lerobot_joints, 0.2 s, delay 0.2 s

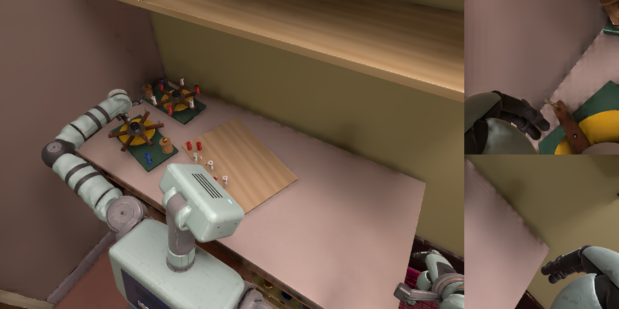R joints -66 89 133 104 155 -123 59, 323 -454 333, 0 0 -100, 100 0 0, 81, tips 13 -10 103, 18 89 104, 3 90 105. L joints 119 114 -105 91 98 -96 113, 462 657 96, 1 0 -100, -15 -99 0, 39, tips 25 -18 104, 20 -70 105, 5 -71 105. Torso joints 112. Base. Camera 25 -220 919, 51 35 -79, 53 -84 -3
{"right_j1.pos": -65.8, "right_j2.pos": 88.6, "right_j3.pos": 133.0, "right_j4.pos": 103.7, "right_j5.pos": 155.4, "right_j6.pos": -123.3, "right_j7.pos": 58.7, "right_grip.pos": 100, "right_thumb_x.pos": 12.6, "right_thumb_y.pos": -10.3, "right_thumb_z.pos": 103.3, "right_index_x.pos": 17.8, "right_index_y.pos": 89.0, "right_index_z.pos": 104.3, "right_middle_x.pos": 3.4, "right_middle_y.pos": 89.6, "right_middle_z.pos": 105.3, "left_j1.pos": 118.6, "left_j2.pos": 114.3, "left_j3.pos": -104.9, "left_j4.pos": 90.6, "left_j5.pos": 97.5, "left_j6.pos": -96.4, "left_j7.pos": 112.8, "left_grip.pos": 49, "left_thumb_x.pos": 25.2, "left_thumb_y.pos": -18.4, "left_thumb_z.pos": 103.6, "left_index_x.pos": 19.9, "left_index_y.pos": -69.9, "left_index_z.pos": 105.1, "left_middle_x.pos": 5.1, "left_middle_y.pos": -70.7, "left_middle_z.pos": 105.5, "t1.pos": 112.3, "forward.pos": 0.0, "left.pos": 0.0, "turn_left.pos": 0.0}

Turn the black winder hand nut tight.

{"right_j1.pos": -65.8, "right_j2.pos": 88.7, "right_j3.pos": 133.1, "right_j4.pos": 103.5, "right_j5.pos": 155.3, "right_j6.pos": -123.3, "right_j7.pos": 58.7, "right_grip.pos": 100, "right_thumb_x.pos": 12.6, "right_thumb_y.pos": -10.3, "right_thumb_z.pos": 103.3, "right_index_x.pos": 17.8, "right_index_y.pos": 89.0, "right_index_z.pos": 104.3, "right_middle_x.pos": 3.4, "right_middle_y.pos": 89.6, "right_middle_z.pos": 105.3, "left_j1.pos": 118.2, "left_j2.pos": 114.4, "left_j3.pos": -105.0, "left_j4.pos": 92.4, "left_j5.pos": 97.5, "left_j6.pos": -96.7, "left_j7.pos": 114.2, "left_grip.pos": 89, "left_thumb_x.pos": 16.8, "left_thumb_y.pos": 14.6, "left_thumb_z.pos": 100.9, "left_index_x.pos": 20.4, "left_index_y.pos": -69.9, "left_index_z.pos": 105.1, "left_middle_x.pos": 5.1, "left_middle_y.pos": -70.8, "left_middle_z.pos": 105.5, "t1.pos": 111.9, "forward.pos": -0.1, "left.pos": 0.1, "turn_left.pos": 0.0}
